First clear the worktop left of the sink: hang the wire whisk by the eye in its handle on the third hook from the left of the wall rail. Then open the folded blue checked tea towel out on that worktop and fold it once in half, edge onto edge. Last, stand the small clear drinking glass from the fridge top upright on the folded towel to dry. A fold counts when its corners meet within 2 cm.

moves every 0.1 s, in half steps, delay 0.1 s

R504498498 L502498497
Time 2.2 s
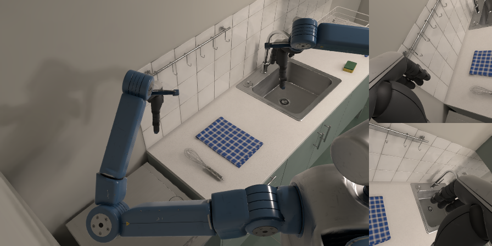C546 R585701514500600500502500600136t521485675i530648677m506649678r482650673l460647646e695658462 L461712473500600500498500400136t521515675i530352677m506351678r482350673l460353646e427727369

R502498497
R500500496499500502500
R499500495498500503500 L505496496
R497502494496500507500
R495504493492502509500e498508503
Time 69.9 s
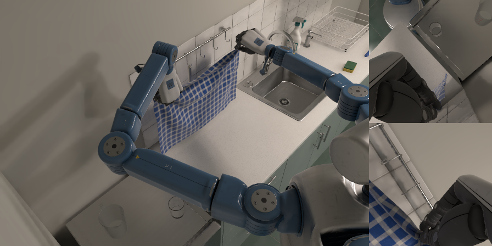C546 R560738622465558574436428526000t520553678i530570678m506569678r482570673l461573655e651712472 L454735523458572555457430557000t514442675i528432677m505426680r482430673l461427655e436696410

R516518477 L518516485
R530538464498500499500 L536536472
R547550453490500497500 L552548458
R551552446482500495500 L562552448
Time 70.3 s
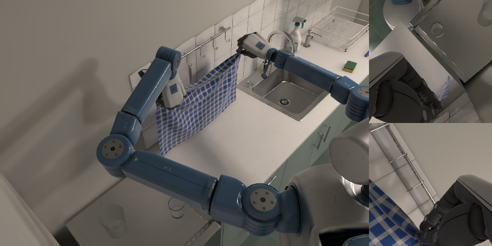C546 R565744617466560572435430528000t520553678i530570678m506569678r482570673l461573655e667716473 L460742518457571555457430557000t514442675i528432677m505426680r482430673l461427655e434698407

R554554441475500491500 L563554437498502499500
R554556437468500487500 L562556432498504496500
R556556438467500486500 L560558431496504495500
R560560440467502486500 L557560431e494510487
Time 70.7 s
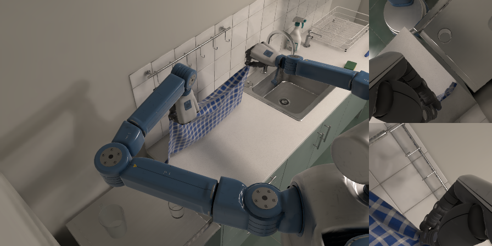C546 R576757604472575560430441541000t520553678i530570678m506569678r482570673l461573655e683702473 L473755504458572556458431558000t514442675i528432677m505426680r482430673l461427655e431702400

R562568443468502487500 L559564437497504498500e496510491
R563570446472502489500 L560568440497504498500e497514494
R561576445476502489500 L559574441e498520496
R558576446482500492500 L556574442498504496500e499518497
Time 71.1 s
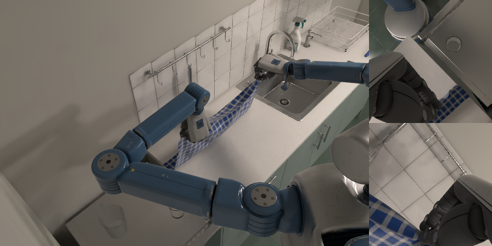C546 R590774591480587544426457552000t520553678i530570678m506569678r482570673l461573655e689689471 L487773490460573555459431560000t514442675i528432677m505426680r482430673l461427655e430704397

R554578446483500493500 L551576442e502520501
R553582447483500493500 L550576444497504498500e502522505
R551580446486500492500 L549578445e503520511
R553580447486502492500 L548580444498504496500
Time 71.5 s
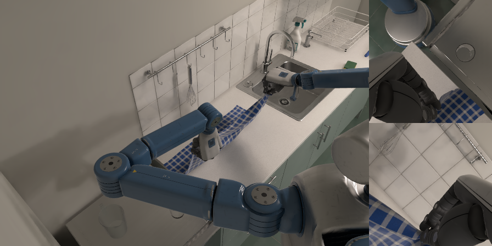C546 R600790581483592536425464556000t520553678i530570678m506569678r482570673l461573655e696691469 L497788479461574555459432561000t514442675i528432677m505426680r482430673l461427655e431708398

R550580448487502495500 L550578444498504496500
R552580449487500495500 L551578442
R552580449485500494500 L552578445497504498500
R551576451487500495500 L551578446
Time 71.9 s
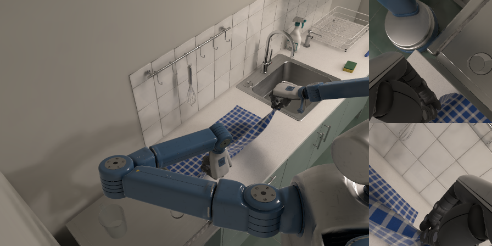C546 R611808570487595528424473559000t520553678i530570678m505569678r482570673l461573655e702695468 L507806468463575555460433563000t514442675i528432677m505426680r482430673l461427655e432715401

R549578450487500495500 L550578445498504496500
R550580448488502493500 L550576444e518536529
R549578450488502493500 L549576443499504497500
R548574452487500495500 L548574444
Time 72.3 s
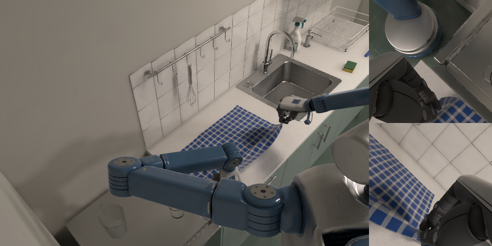C546 R622826560492598519424481562000t520553678i530570678m505569678r482570673l461573655e707701467 L518823456464575555460434564000t514442675i528432677m505426680r482430673l461427655e436724407

R545568457487500495500 L545570450497504498500
R541562461487500495500 L539564456497504498500
R535554467490500494500 L533556461
R530544471490502494500 L529548466499504497500
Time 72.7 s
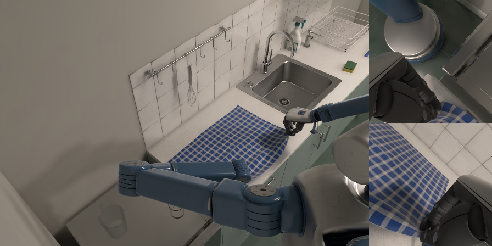C546 R631841550495599510423490564000t520553678i530570678m505570678r482570673l461573655e707704467 L527839446465576555461435565000t514442675i528432677m505426680r482430673l461427655e442734412

R526536474491502495500 L523540472
R521528480493500496500 L517530478
R514516487495500497500 L511516485
hold
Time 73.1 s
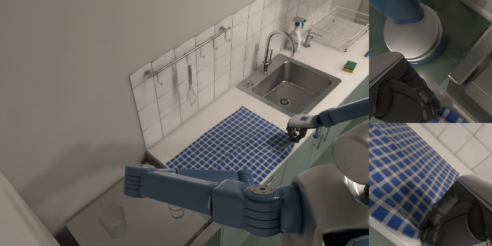C546 R635847547498600505424495564000t520553678i530570678m505570678r482570673l461573655e704705468 L530845443466576555462435566000t514442675i528432677m505426680r482430673l461427655e444740413

hold
L501498498498500499500
hold
R502498497
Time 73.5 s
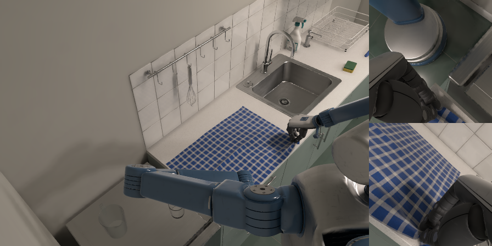C546 R635846547498600505424495564000t520553678i530570678m505570678r482570673l461573655e703704468 L530845443467577555461436566000t514442675i528432677m505426680r482430673l461427655e444739413

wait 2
R502502497
R502508497
R502508497
hold
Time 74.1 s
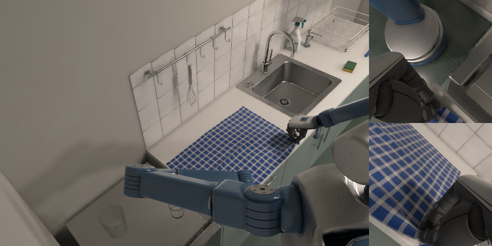C546 R635848547498600505424495564000t520553678i530570678m505570678r482570673l461573655e703706468 L530845443467577555461436566000t514442675i528432677m505426680r482430673l461427655e444739413

hold
hold
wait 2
Rt503518494i499496498m500499498r500502500l500503500 L506492494t511467486i500516493m502512494r500497500l500498500
Rt502503498i500510502m500511501r499511500l499508500 L507486492t509489495i502498500m501497497r500489500l500491500
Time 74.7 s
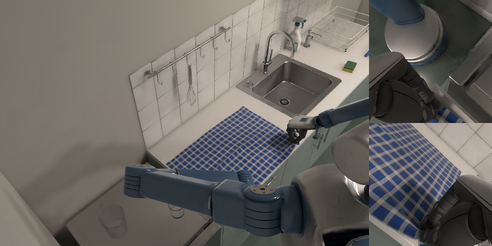C546 R635848547498600505424495564000t520554678i530570678m505571677r482571673l461574655e703706468 L530844442467577555461436566000t515442676i529432677m505425680r482429673l461426655e444739413

Rt502487499i500522501m500521501r499527502l497522501 Lt507514500i502478501m501482499r499473502l498478501
Rt502481499i500525501m500527501r500521501l500522500 Lt506524502i500470501m500478499r500479500l500477500
Rt501480500i500521499m500519500r501511499l501517500 Lt506528502i499471499m500480499r501489499l501487499
Rt500490500i500512498r501507498l502510499 L505496496t501516501i500486499m500491499r500493499l502491499
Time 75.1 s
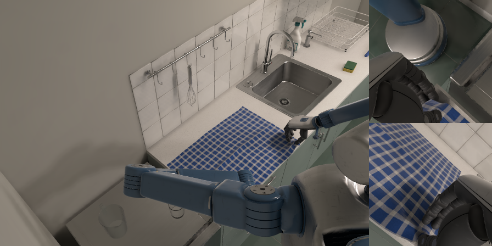C546 R635848547498600505424495564040t521536676i530596679m505597678r482593673l460598656e703706468 L531844442467577555461436566042t522465677i529401678m506402678r483406673l461403655e444739413

Ri500504499 L513488482t500504500i500497500r500495500
Rr500505500 L522478469498500499500e505498512
L520460472491496492500t499498500
R504494498 L510444487482492487500i500501500
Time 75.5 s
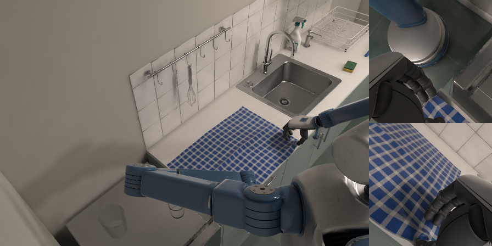C546 R635848547498600505424495564043t521534677i530598678m505599678r483599672l460602655e703706468 L534839437468579552459439568043t522466677i530401678m506401677r482401673l461399655e444738414

R501474498 L494440506476490482500
R497452501e499470502 L484446523474490481500
R490442510500502500500e492466502 L472462541476490482500
R479444520e470466508 L465478554479490484500
